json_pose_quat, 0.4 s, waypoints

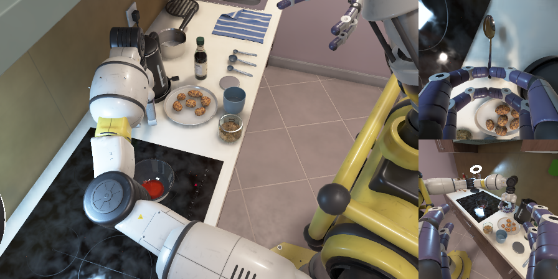R 442 -327 404, 38 88 -29, 92 -39 3, 202, tips 29 -117 235, 29 116 235, -29 116 235, -29 -116 235. L 828 44 24, 1 0 -100, 73 -68 1, 0, tips 29 13 211, 29 -10 209, -29 -11 210, -29 10 210. Camera 177 545 919, 35 -50 -79, -81 -59 1
{"right": {"position": [0.442, -0.327, 0.404], "rotation": [0.320, -0.664, -0.452, -0.502], "gripper": 0.202, "thumb": [0.029, -0.117, 0.235], "index": [0.029, 0.116, 0.235], "middle": [-0.029, 0.116, 0.235], "ring": [-0.029, -0.116, 0.235]}, "left": {"position": [0.828, 0.044, 0.024], "rotation": [0.002, 0.918, 0.397, 0.002], "gripper": 0.000, "thumb": [0.029, 0.013, 0.211], "index": [0.029, -0.010, 0.209], "middle": [-0.029, -0.011, 0.210], "ring": [-0.029, 0.010, 0.210]}}

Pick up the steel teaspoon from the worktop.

{"right": {"position": [0.442, -0.326, 0.403]}, "left": {"position": [0.828, 0.044, 0.038], "rotation": [-0.001, 0.920, 0.391, 0.001], "thumb": [0.029, 0.010, 0.209], "index": [0.029, -0.008, 0.209], "middle": [-0.029, -0.007, 0.208], "ring": [-0.029, 0.007, 0.208]}}
